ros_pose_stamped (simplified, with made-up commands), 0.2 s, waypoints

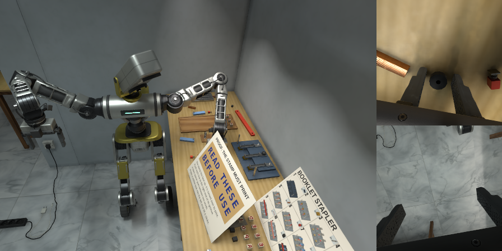R 317 -340 324, 0 0 -100, 0 100 0, 110. L 179 449 16, 0 0 -100, 2 100 0, 39. Base. Camera 1097 106 1009, -77 14 -63, 16 99 4
right_pose: {position: {x: 0.3173, y: -0.3401, z: 0.3241}, orientation: {x: 0.000, y: -1.000, z: 0.000, w: 0.000}}
right_gripper: {position: 0.1100}
left_pose: {position: {x: 0.1791, y: 0.4486, z: 0.0161}, orientation: {x: 0.012, y: 1.000, z: 0.000, w: 0.001}}
left_gripper: {position: 0.0389}
base: {forward: 0.0000, left: 0.0000, turn_left: 0.000}

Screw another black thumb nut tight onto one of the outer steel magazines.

left_pose: {position: {x: 0.1790, y: 0.4487, z: 0.0162}, orientation: {x: 0.012, y: 1.000, z: 0.000, w: 0.001}}
left_gripper: {position: 0.0319}
